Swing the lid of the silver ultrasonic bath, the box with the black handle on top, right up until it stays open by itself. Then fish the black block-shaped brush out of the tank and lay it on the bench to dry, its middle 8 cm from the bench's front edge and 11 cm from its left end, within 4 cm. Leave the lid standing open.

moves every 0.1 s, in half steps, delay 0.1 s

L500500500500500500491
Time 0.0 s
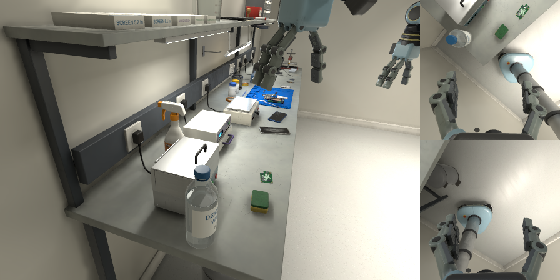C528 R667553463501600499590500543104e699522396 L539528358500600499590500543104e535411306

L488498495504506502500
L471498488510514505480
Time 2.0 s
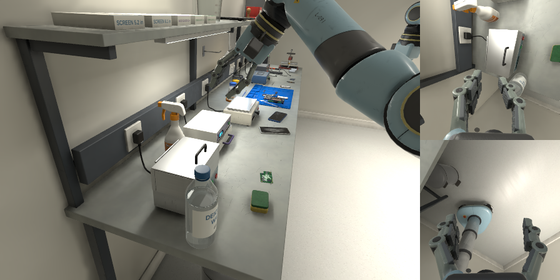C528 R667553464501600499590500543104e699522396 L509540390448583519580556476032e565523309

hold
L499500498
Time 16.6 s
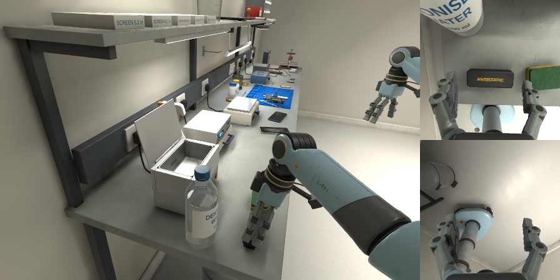C528 R667586463501600499590500543104e699555396 L534614357480598507533500594104e574559280

L513440497
L509456498
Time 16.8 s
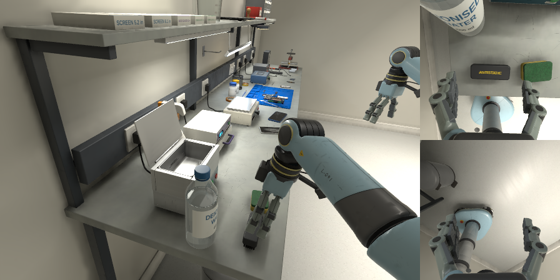C528 R667586463501600499590500543104e699555396 L535606357480598507534500594104e572556278

L503478497
L502492499
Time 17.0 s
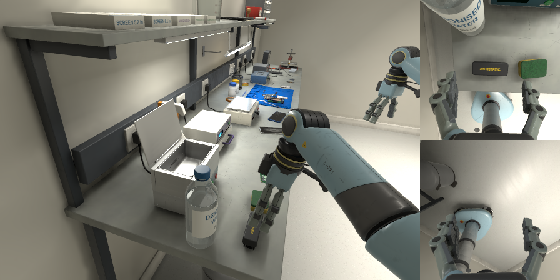C528 R667586463501600499590500543104e699555396 L536602357480598507534500594104e570555277

hold
hold
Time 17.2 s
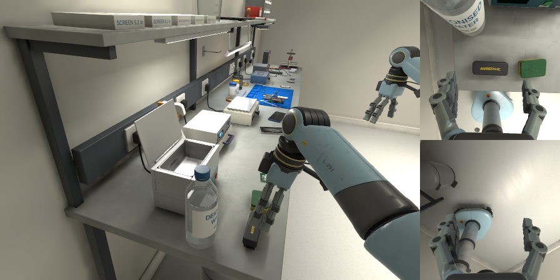C528 R667586463501600499590500543104e699555396 L536602357480598507534500594104e569555277

hold
hold
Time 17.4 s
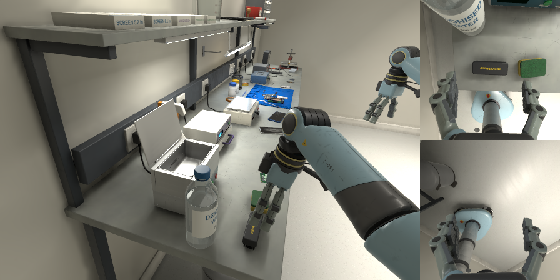C528 R667586463501600499590500543104e699555396 L536602357480598507534500594104e569555277

hold
hold
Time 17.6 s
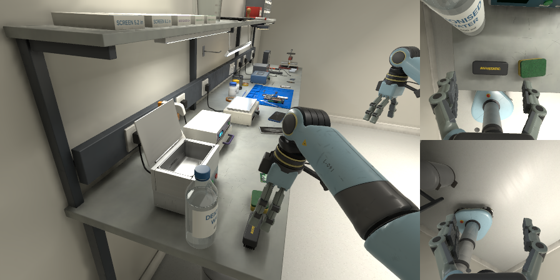C528 R667586463501600499590500543104e699555396 L536602357480598507534500594104e569555277

hold
hold
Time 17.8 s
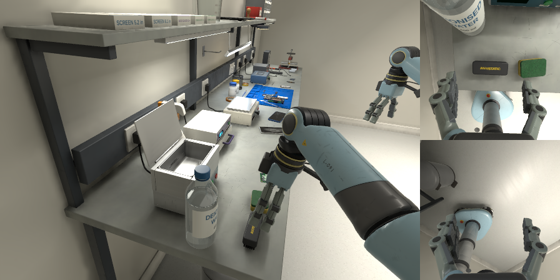C528 R667586463501600499590500543104e699555396 L536602357480598507534500594104e569555277

done
